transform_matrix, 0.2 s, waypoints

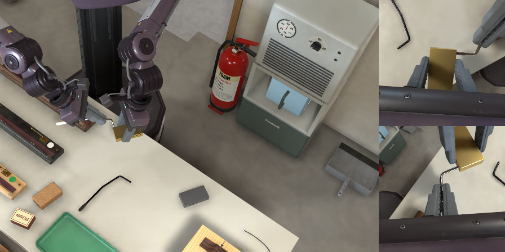R 556 -136 97, 20 65 -73, 95 -30 -1, 3. L 615 -86 105, 0 -26 -97, -100 -1 0, 40. Camera 1333 -270 1208, -51 27 -82, 32 94 11
right matrix: 0.227 0.954 0.196 0.556 0.697 -0.300 0.651 -0.136 0.680 -0.011 -0.733 0.097; gripper: 0.003
left matrix: 0.010 -1.000 -0.002 0.615 -0.967 -0.009 -0.255 -0.086 0.255 0.004 -0.967 0.105; gripper: 0.040

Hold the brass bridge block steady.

right matrix: 0.234 0.950 0.207 0.565 0.693 -0.312 0.650 -0.136 0.682 -0.008 -0.732 0.098; gripper: 0.000
left matrix: 0.002 -1.000 -0.008 0.613 -0.966 0.000 -0.259 -0.086 0.259 0.009 -0.966 0.106; gripper: 0.030
